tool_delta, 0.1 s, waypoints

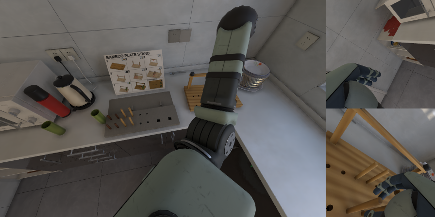R 333 566 474, 0 100 0, 40 0 92, 29, tips 12 19 104, 20 60 105, 5 60 105, -8 34 53. L -571 347 -170, -1 100 0, 99 1 -12, 81, tips 13 10 103, 18 -89 104, 3 -89 105, -11 -90 102. Base. Head -48 56. Camera 1501, 0 83 55, 100 0 0

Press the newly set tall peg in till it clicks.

R500500500500500498503t500498500i500501500m500501500r500500502 L500500500500500501500 B500500500 E501500
